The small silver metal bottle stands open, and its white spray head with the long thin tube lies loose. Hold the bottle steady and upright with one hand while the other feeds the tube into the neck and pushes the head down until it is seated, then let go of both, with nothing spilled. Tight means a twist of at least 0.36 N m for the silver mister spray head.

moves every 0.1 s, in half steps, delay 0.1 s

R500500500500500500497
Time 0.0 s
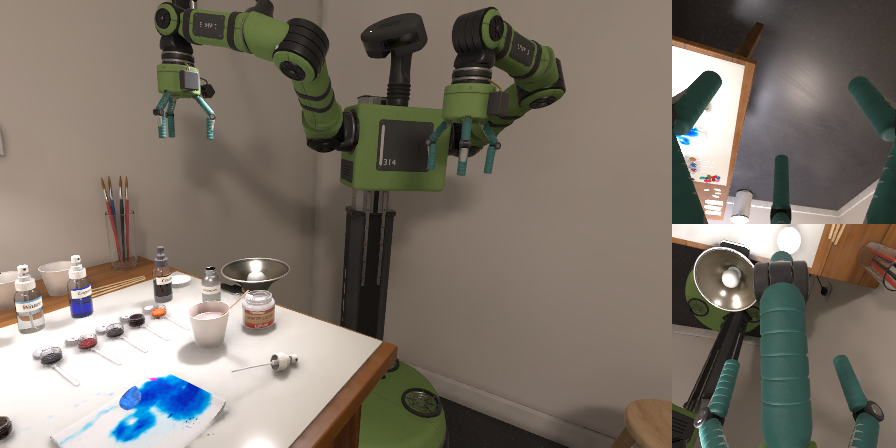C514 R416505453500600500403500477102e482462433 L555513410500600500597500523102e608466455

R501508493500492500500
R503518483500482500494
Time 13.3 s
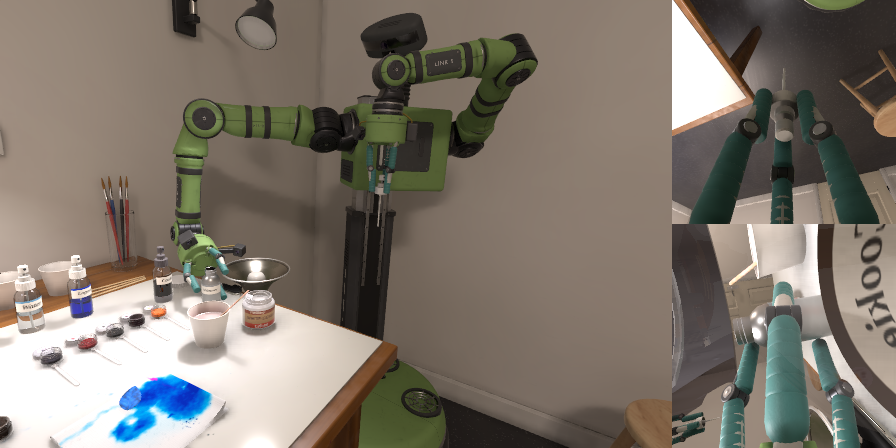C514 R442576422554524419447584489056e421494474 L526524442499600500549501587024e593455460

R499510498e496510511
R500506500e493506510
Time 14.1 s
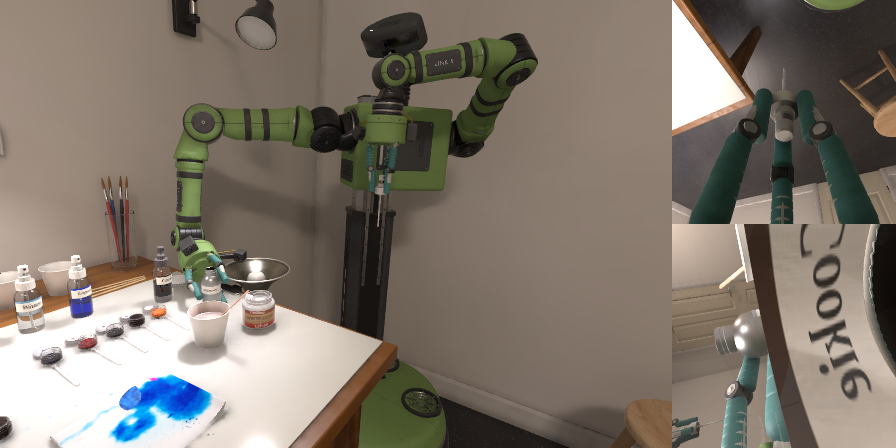C514 R442579421554525419447584490052e420496477 L526524442499600500549501587024e593455459

hold
hold
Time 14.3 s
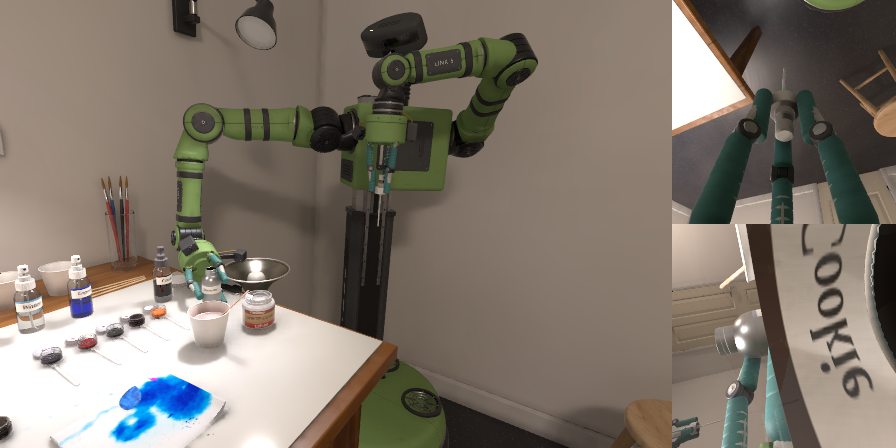C514 R442579421554525419447584490051e420496477 L526524443499600500549501587024e593455459

hold
R500480500
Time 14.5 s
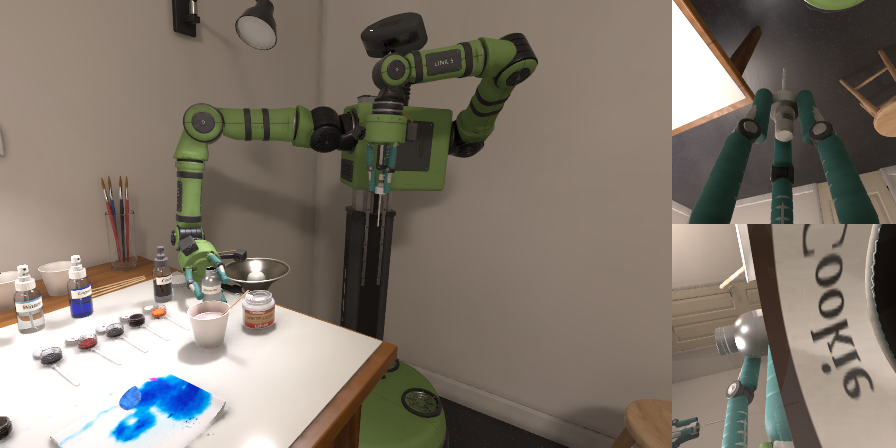C514 R442579421554525419447584490050e420496477 L526524443499600500549501587024e593455459

R501458502
R510428502498498501500
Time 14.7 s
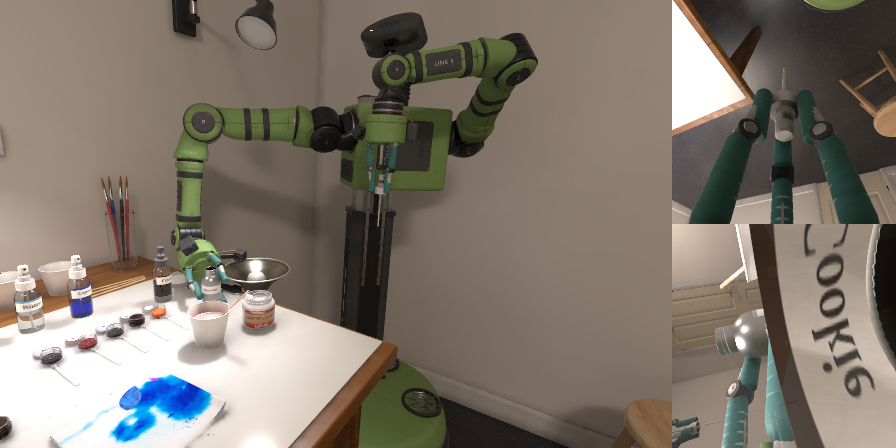C514 R442578421554525419447584490050e421495477 L526524443499600500549501587024e593455459

R525414506498496501500
R561430512497488499500
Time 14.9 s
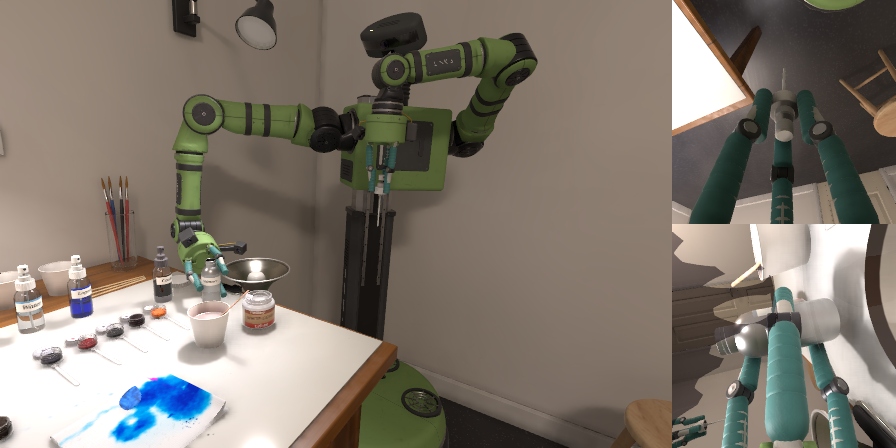C514 R443573421554525420447584490050e422489472 L526524442500600500549501587024e593455459

R595460520499480498500
R617488525499476498500
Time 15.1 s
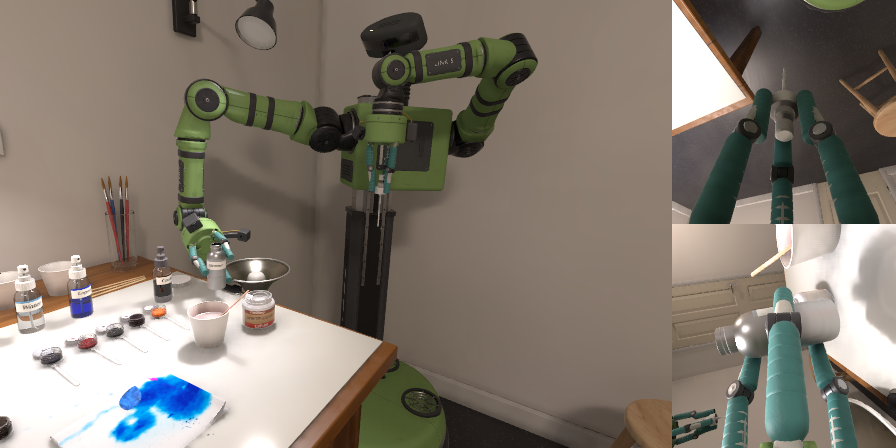C514 R447565422556525421446584489050e425481468 L526524442499600500549501587024e593455459

R625498526499474498500
R627502527500474500500
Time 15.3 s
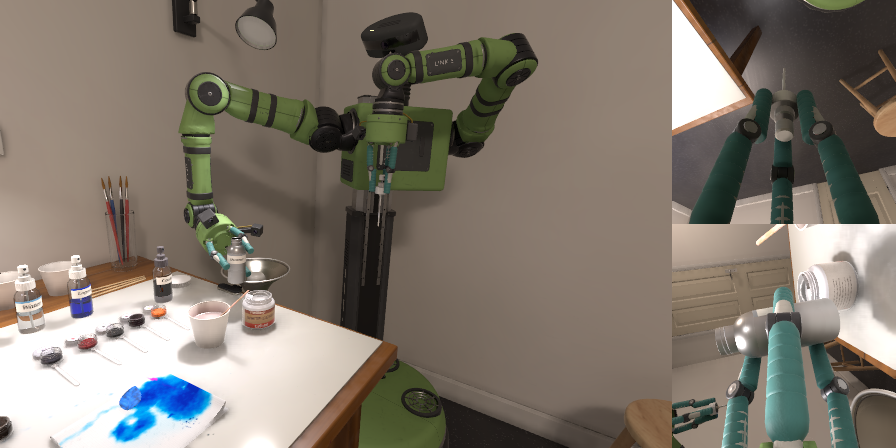C514 R454563423560525424448584486050e426480467 L526524443499600500549501587024e593455459

R628504529500472500500
R627506531500474500500e488522517
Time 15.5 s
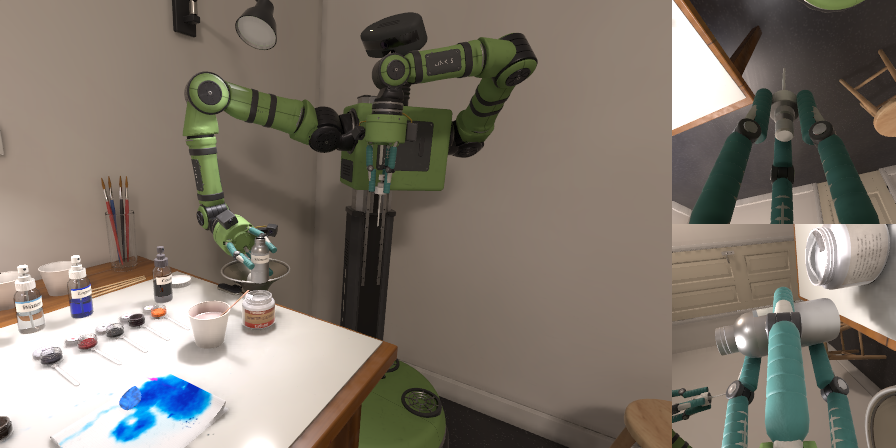C514 R469564426567524430450584481050e426480466 L526524442500600500549501587024e593455459

R626506534500474500500e479532532
R625506537500474500500e475542540
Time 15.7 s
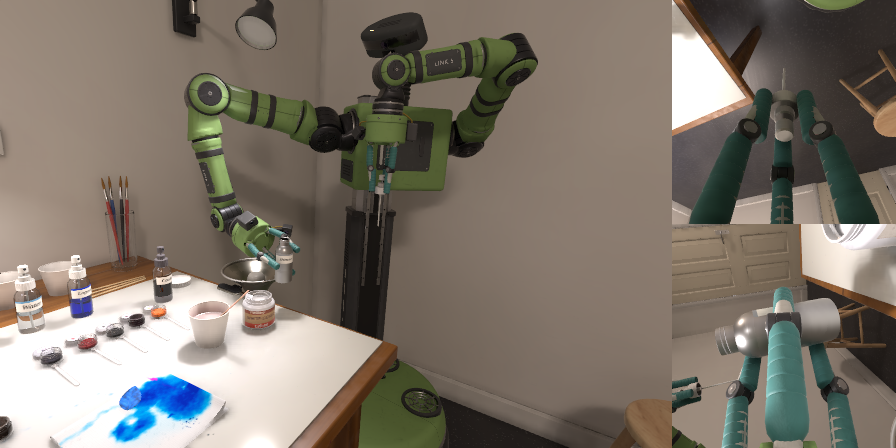C514 R480564429572524436451584477050e426482467 L526524442499600500549501587024e593455460

R624506539500474500500e477556540
R623506542500474500500e479568536
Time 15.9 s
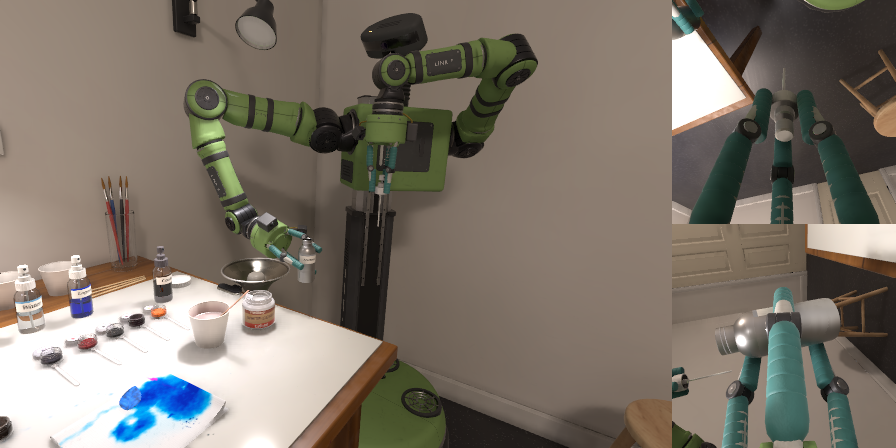C514 R489565431576524440453584474050e423485471 L526524442499600500549501587024e593455460

R621506543500474500500e484580541
R614506542501476502500e489590543
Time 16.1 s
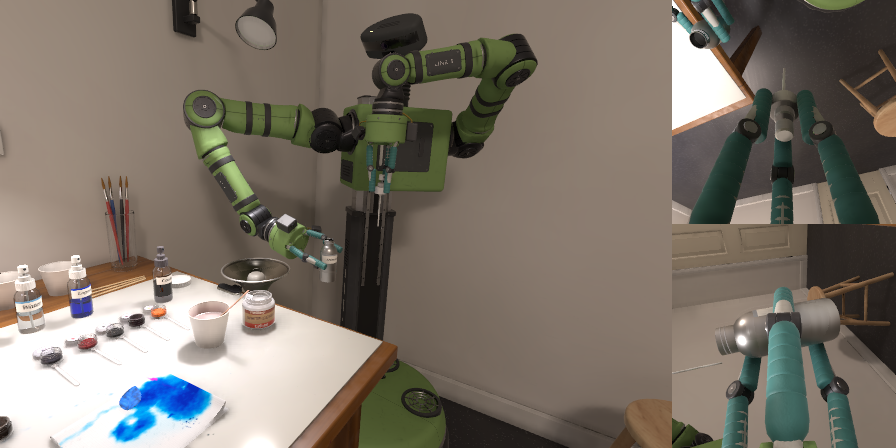C514 R500565435580524446455584470050e421492474 L526524443499600500549501587024e593455460

R604506538501478502500e494594545
R583504532500482500500e501580530
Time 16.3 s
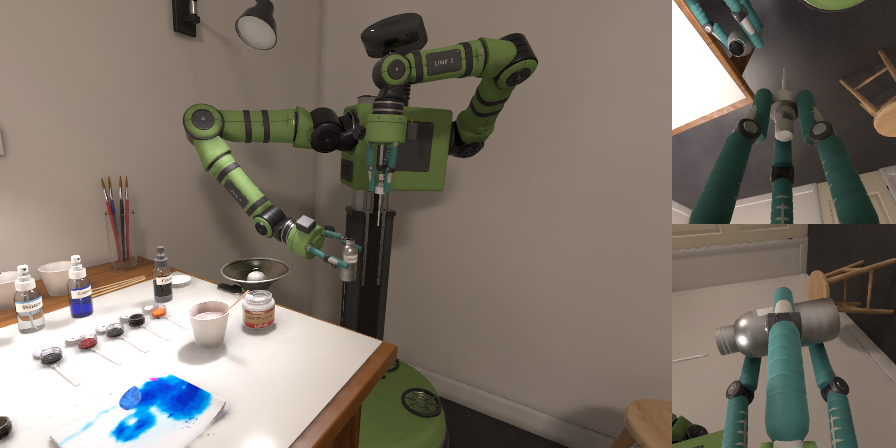C514 R511566439585524452457584467050e420500478 L526524442499600500549501587024e593455460

R559502523500486500500e507560519
R533502513
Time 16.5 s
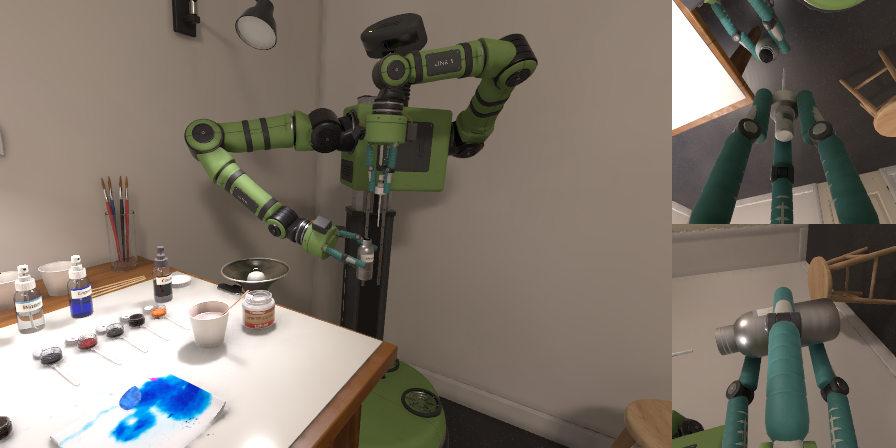C514 R522566443588524459460584464050e420508482 L526524443499600500549501587024e593455460

hold
hold
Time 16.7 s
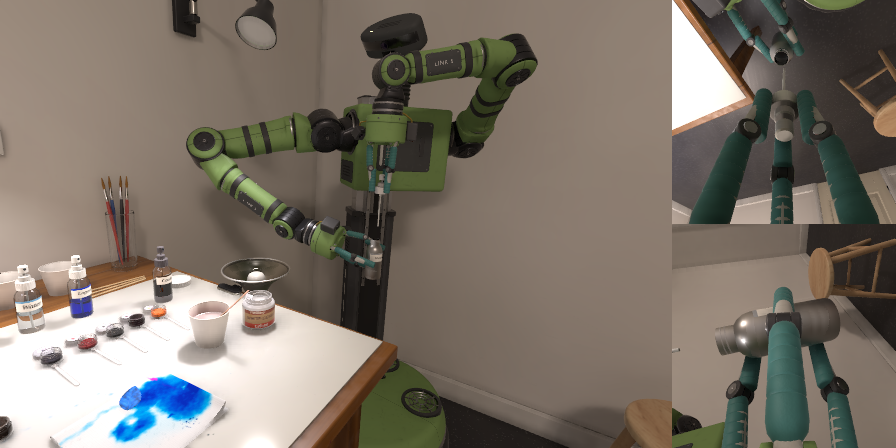C514 R526566444589524462461584463050e421512483 L526524442499600500549501587024e593455460

hold
L499516503499500498500
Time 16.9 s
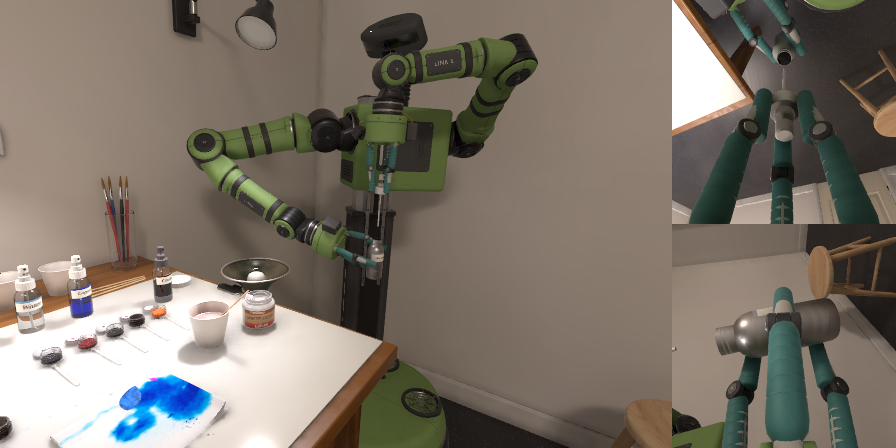C514 R526566445589524462461584462050e421512483 L526524442499600500549501587024e593455460

L499532503
L500546504499500498500
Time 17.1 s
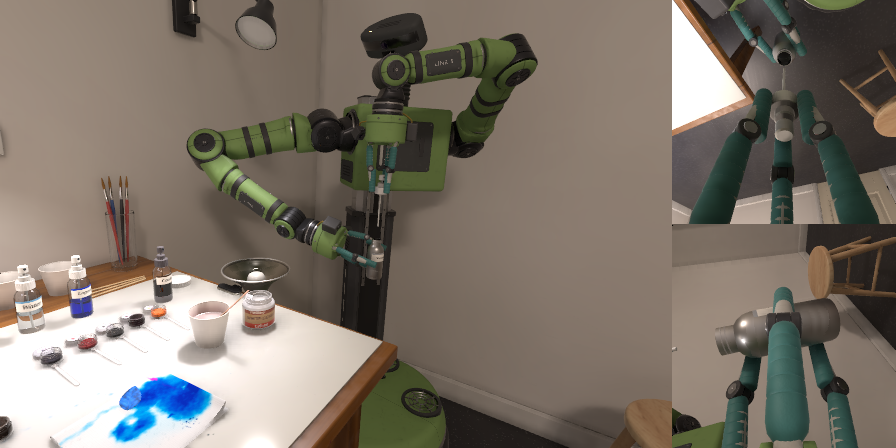C514 R526566445589524462461584462050e421512483 L526525443500600499549501587024e593455459

L499550503
L499550503
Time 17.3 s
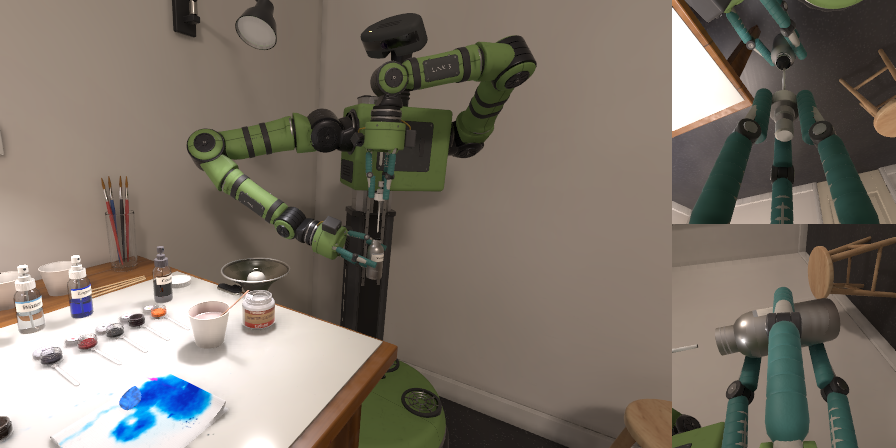C514 R526566445589524462461584462050e421512483 L526529443500600499549501587024e592457459

L500550500
L500552500
